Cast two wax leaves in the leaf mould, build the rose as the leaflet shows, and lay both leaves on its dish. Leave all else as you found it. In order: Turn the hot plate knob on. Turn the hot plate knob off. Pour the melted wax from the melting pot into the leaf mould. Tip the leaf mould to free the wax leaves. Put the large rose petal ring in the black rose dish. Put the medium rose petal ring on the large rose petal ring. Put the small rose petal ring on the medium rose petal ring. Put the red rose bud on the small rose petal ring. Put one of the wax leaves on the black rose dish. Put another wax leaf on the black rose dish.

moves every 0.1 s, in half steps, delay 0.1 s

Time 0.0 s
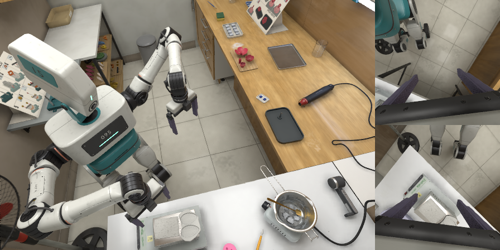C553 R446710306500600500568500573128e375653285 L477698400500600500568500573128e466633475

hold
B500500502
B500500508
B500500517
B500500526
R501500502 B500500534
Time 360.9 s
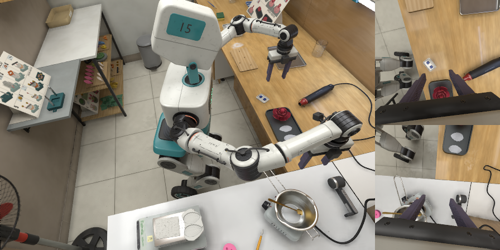C553 R602701342500600500599500514079e531650323 L600709476500600500599500514075e555657533

hold
hold
hold
hold
hold
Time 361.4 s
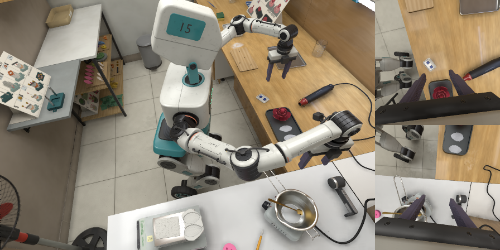C553 R602701342500600500599500514079e531650323 L600709476500600500599500514075e555657533

hold
hold
hold
hold
hold
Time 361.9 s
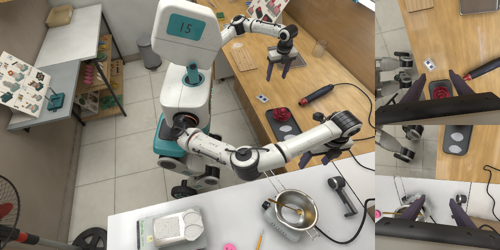C553 R602701342500600500599500514079e531650323 L600709476500600500599500514075e555657533

hold
hold
hold
hold
hold
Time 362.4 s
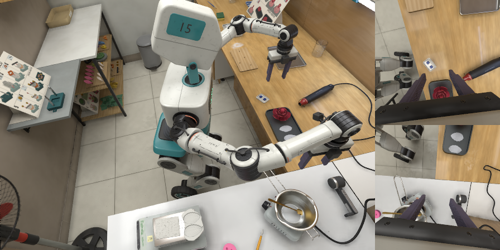C553 R602701342500600500599500514079e531650323 L600709476500600500599500514075e555657533

hold
hold
hold
hold
hold
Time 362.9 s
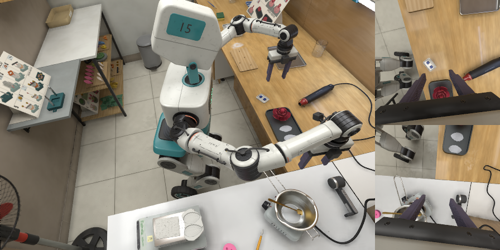C553 R602701342500600500599500514079e531650323 L600709476500600500599500514075e555657533

hold
hold
hold
hold
hold
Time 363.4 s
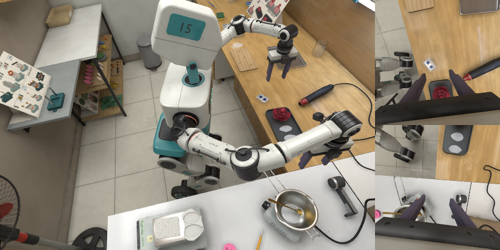C553 R602701342500600500599500514079e531650323 L600709476500600500599500514075e555657533

hold
hold
hold
hold
hold
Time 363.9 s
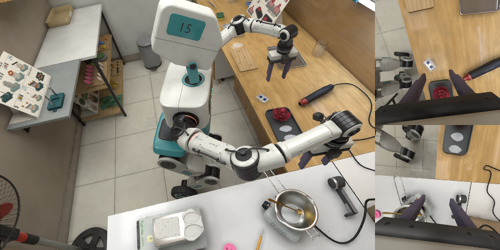C553 R602701342500600500599500514079e531650323 L600709476500600500599500514075e555657533

hold
hold
hold
hold
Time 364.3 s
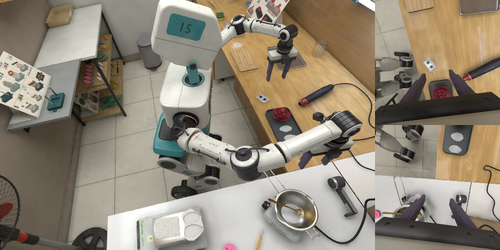C553 R602701342500600500599500514079e531650323 L600709476500600500599500514075e555657533

hold
hold
hold
hold
hold
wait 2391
done
